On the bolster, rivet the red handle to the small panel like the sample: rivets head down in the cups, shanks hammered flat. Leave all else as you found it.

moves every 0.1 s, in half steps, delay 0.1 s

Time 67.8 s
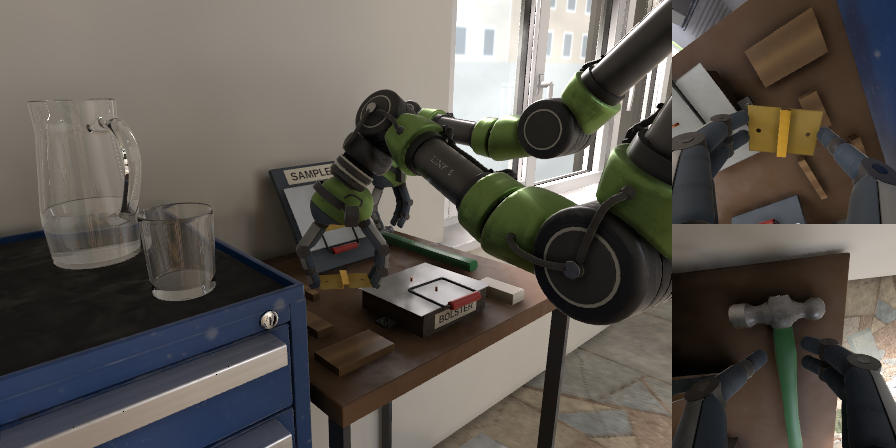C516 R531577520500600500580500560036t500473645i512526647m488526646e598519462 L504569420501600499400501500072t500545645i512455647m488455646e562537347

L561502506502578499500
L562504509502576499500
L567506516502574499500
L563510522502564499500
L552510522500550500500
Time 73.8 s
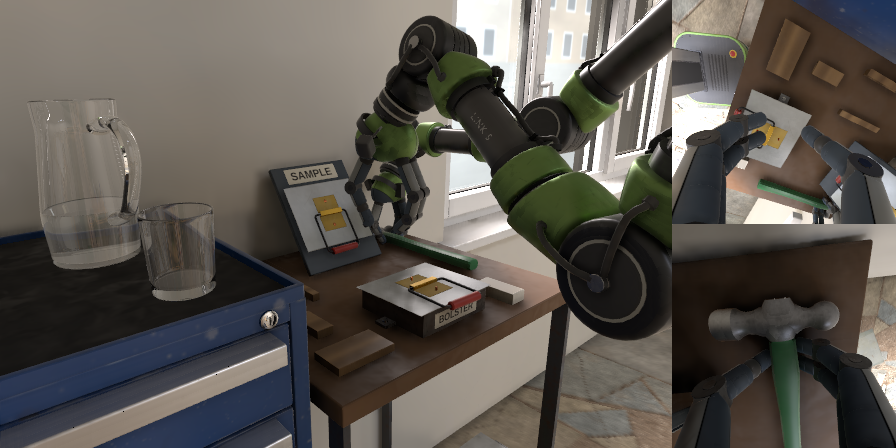C516 R531585520501600500579500561021t500481644i512518646m488520646e597518462 L518546419500600500415500553037t500528645i512473647m488473647e565539345

R585406508521456513500
R603416503533448517500t500527486i500475488m500477490
R602434502542446519500t500524488i500471487m500485494
R585456496552446522500t500509497i500487495m500492498
R567474490557450522500t500504501i500495500m500496500
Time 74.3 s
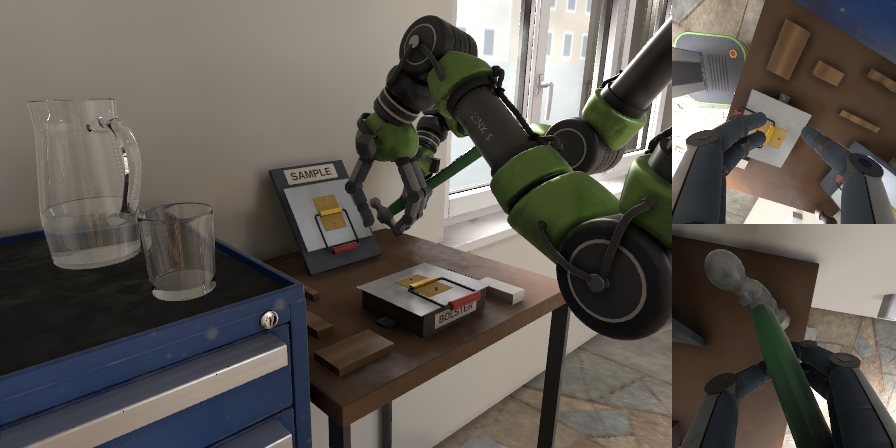C516 R547569522488598515558494581000t500499636i512503640m488503640e609528455 L518546419500600500415500553037t500528645i512473647m488473647e565539345

R547482487563454522500t500500503i500500502m500499502
R534484482566458523500t500497503i500500501m500501502
R523482478569462521500t500497503i500501501m500502502
R515480474572464518500t500497502i500501501m500502501
R510478472574466513500t500498502i500502501m500503502
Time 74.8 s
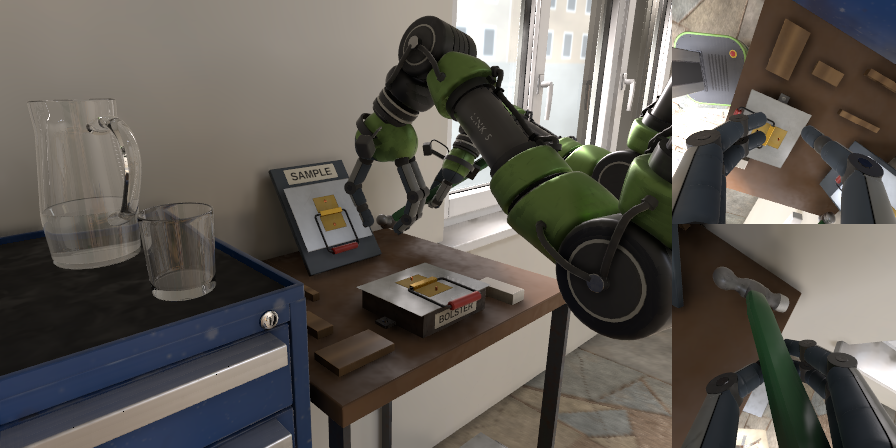C516 R557565521464580548532462587000t500494642i512505644m488505644e623539436 L518546419500600500415500553037t500528645i512473647m488473647e565539345

R504474468575466508500t500499501m500503502
R502472462575468504500i500503501m500503501
R500470457574470502500t500502499m500503501
R498466447575470500500t500503499i500502501
R497464439574470496500t500503499
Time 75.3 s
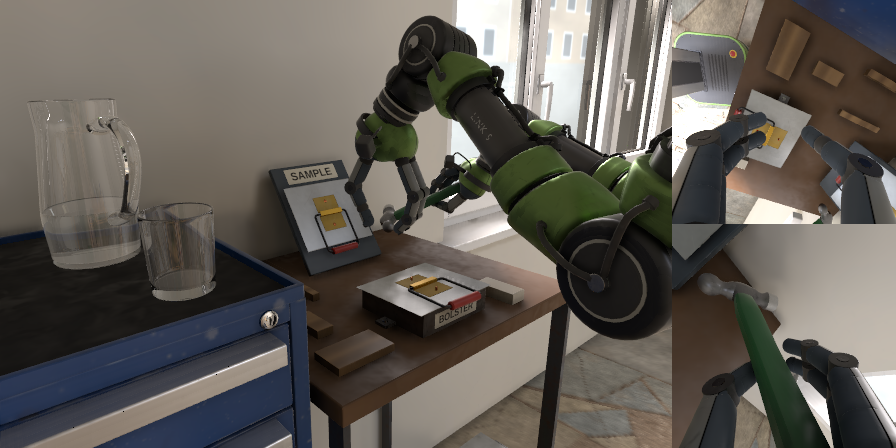C516 R557560515446545571515422561005t500486646i512508645m488508646e634544415 L518546419500600500415500553037t500528645i512473647m488473647e565538345

R492462428575468493500i500501501
R488462418574468491500
R483462405574466491500
R480462392572466492500t500503499
R477466374568462492500
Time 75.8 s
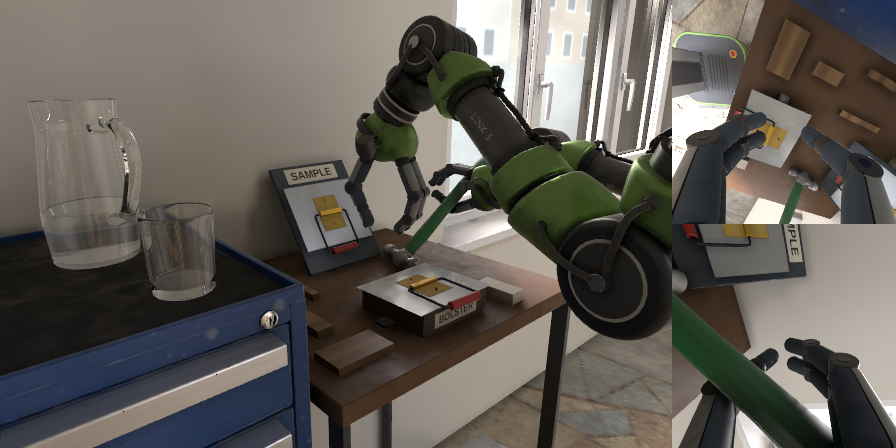C516 R555552500430508571500401511006t500486646i512509646m488510646e649542397 L518546419500600500415500553037t500528645i512473647m488473647e565538345

R470470357562460494500i500501500
R467478345553458498500
R468484336542456502500
R471494333526458507500m500501500
R474508329507460506500
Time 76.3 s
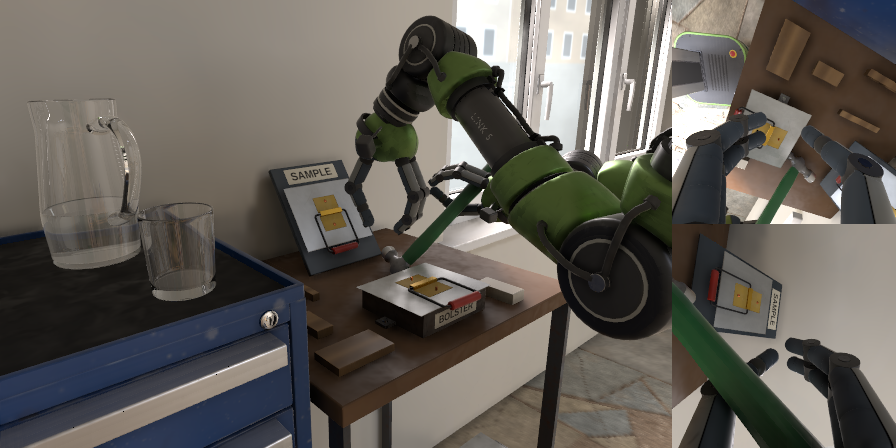C516 R548546470413485546498406466008t500484646i512510646m488510646e668536390 L518546419500600500415500553037t500528645i512473647m488473647e565538345

R481532331479468502500 L503498497500500500500
R485550346457480500500 L506496498
R492564385444500495500 L519488516500498500500
R510568409438510486500 L539474532502496499500
R520556455449520486500t500505498i500502500m500501500 L562458552504492498500
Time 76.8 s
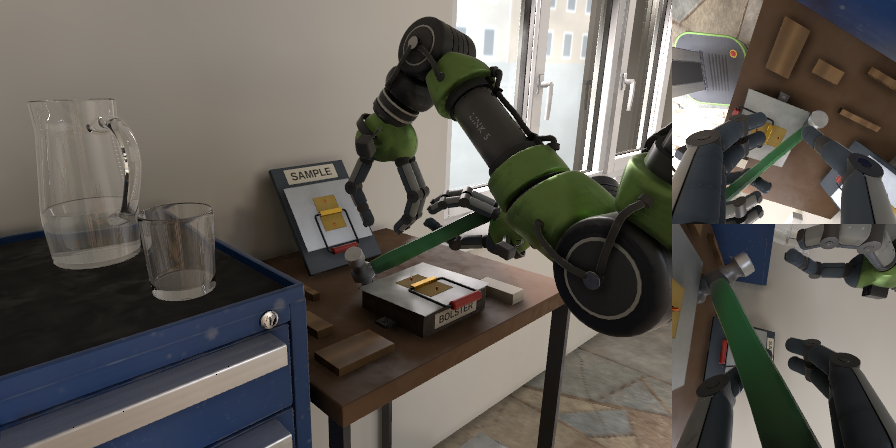C516 R542553440407483534508403475012t500481647i512510646m488511646e681533407 L518546420500600500415500553037t500528645i512473647m488473647e565538346

R514556481459518489500t500497500i500505500m500505500 L578454574506490498500
R506538500475512493500i500505500 L589462591
R502520504488506496500 L579474582503494497500
Rm500502501 L551486551
L525492518
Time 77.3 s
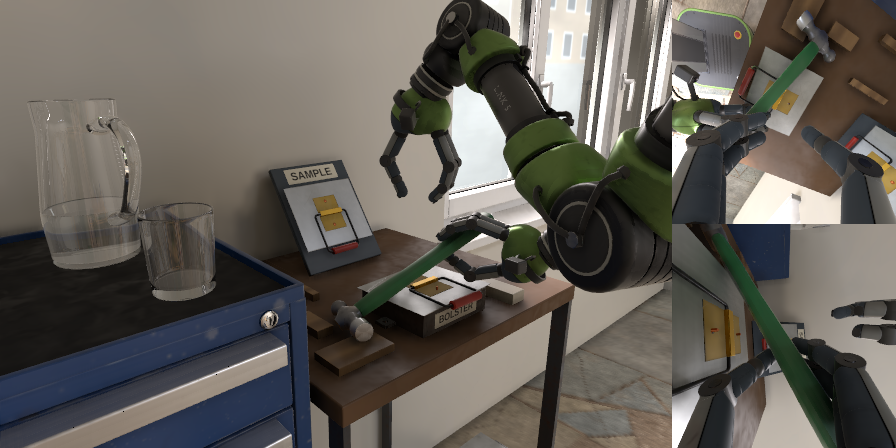C516 R545562435412500547500400500015t500483646i512515647m488516646e680533414 L534538435501600502412500548037t500528645i512473647m488473647e567533358

hold
hold
hold
hold
Rm500499499
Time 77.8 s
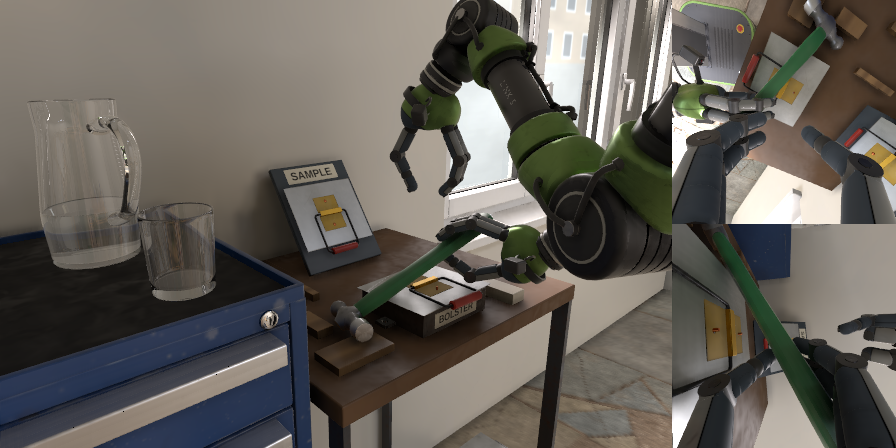C516 R545563435412500547500400500016t500483646i512516647m488517647e679533414 L537538438502600503412500548037t500528645i512473647m488473647e568533360

hold
Rm500498499
hold
hold
Rm500499500
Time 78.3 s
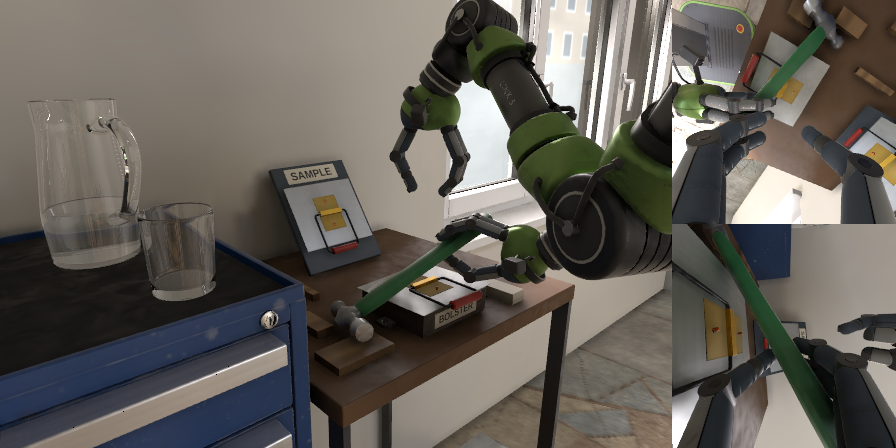C516 R545563435412500547500400500016t500483646i512516647m488516646e679533414 L537538438502600503412500548037t500528645i512473647m488473647e568533360

Rt500495500i500505500m500505500 L498498494
R501498497t500487500i500513500m500515500 L481498480500496500500
R501496497t500479500i500521500m500527499 L461498462502494499500
R501494497m500527499 L439500441501490497500
R501492497m500522498 L427500426503488497500
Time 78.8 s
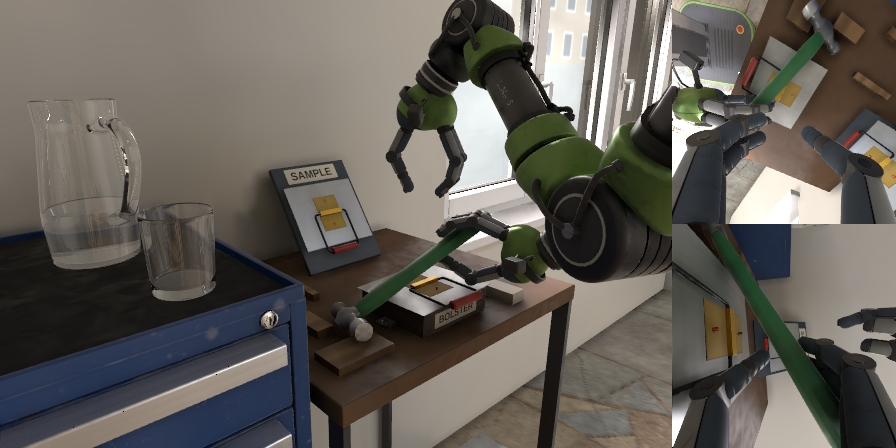C516 R545562435412500547500400500037t500472646i512526647m488528647e679533414 L534537436502600503411500546037t500528645i512473647m488473647e567533359

R501490497m500513498 L423498417503486497500
R499488498m500499500 L424496410501486497500
R499488498m500492501 L428496408501486497500
R501488497m500490502 L431496405502486499500
R501488497m500493501 L435494403502486499500
